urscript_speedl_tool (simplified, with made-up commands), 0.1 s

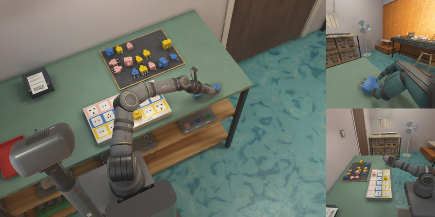R 216 1390 958, 39 72 57, 83 0 -56, 17, tips 13 19 104, 13 60 106, 5 36 62. Base. Camera 1415, -2 85 52, 100 3 0

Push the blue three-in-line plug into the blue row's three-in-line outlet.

speedl(in_tool([-0.024, -0.007, 0.017, 0.00, 0.00, 0.00]), a=5)
rq_move(203)
set_thumb([0.000, 0.000, 0.000])
set_index([0.000, 0.000, 0.000])
set_middle([0.000, 0.000, 0.000])
set_base([0.000, 0.000, 0.00])
